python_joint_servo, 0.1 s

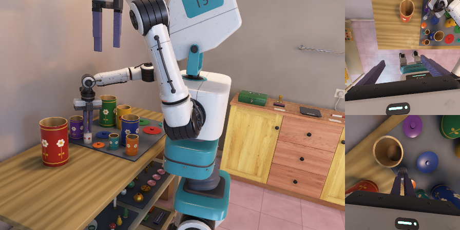R joints 92 22 -105 57 -81 78 -96, 604 -187 79, 3 0 -100, -76 -65 -2, 10. L joints 161 9 -125 59 -23 115 -137, 356 99 555, 0 0 -100, 0 -100 0, 128. Torso joints 385. Base. Camera -73 972 676, 19 -92 -35, -97 -24 9
right.servo_j([1.612, 0.379, -1.832, 0.996, -1.413, 1.367, -1.679])
right.gripper.move(0.010)
left.servo_j([2.809, 0.154, -2.174, 1.029, -0.397, 2.008, -2.389])
left.gripper.move(0.128)
torso.move(0.385)
base.move(0.000, 0.000, 0.000)

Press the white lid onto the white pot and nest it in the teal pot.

right.servo_j([1.631, 0.394, -1.828, 1.031, -1.412, 1.381, -1.668])
right.gripper.move(0.000)
left.servo_j([2.812, 0.153, -2.173, 1.024, -0.396, 2.014, -2.389])
